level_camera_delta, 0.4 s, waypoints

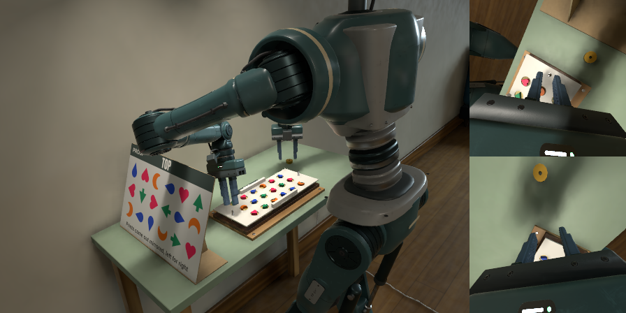R 148 547 1229, 0 100 0, 100 0 -9, 44. L -63 542 923, 7 92 -37, -83 26 49, 21. Base. Camera 628, -4 40 92, 100 9 0

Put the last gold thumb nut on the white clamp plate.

R515512587501471500500 L500503500500498500500 B500500500
